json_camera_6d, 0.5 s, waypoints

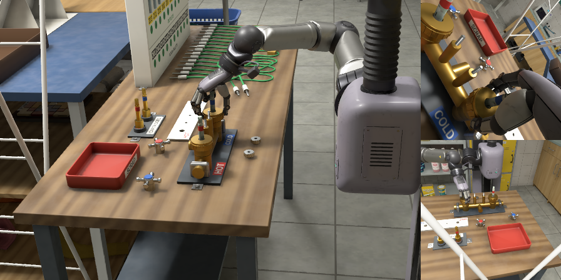R 6 -68 1518, 6 89 45, -99 10 -6, 47, tips 10 10 104, 20 69 105, 5 70 105, -8 36 47. Base. Camera 1495, -6 -89 -44
{"arm": {"position": [0.006, -0.068, 1.518], "rotation": [0.097, 0.441, -0.892, -0.993, 0.097, -0.060], "gripper": 0.047, "thumb": [0.010, 0.010, 0.104], "index": [0.020, 0.069, 0.105], "middle": [0.005, 0.070, 0.105], "ring": [-0.008, 0.036, 0.047]}, "base": [0.000, 0.000, 0.000]}

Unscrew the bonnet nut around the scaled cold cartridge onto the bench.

{"arm": {"position": [0.007, -0.068, 1.518], "rotation": [0.705, 0.273, -0.654, -0.707, 0.347, -0.617], "gripper": 0.047, "thumb": [0.010, 0.008, 0.104], "index": [0.020, 0.070, 0.105], "middle": [0.005, 0.071, 0.105], "ring": [-0.008, 0.035, 0.047]}, "base": [0.000, 0.000, 0.000]}
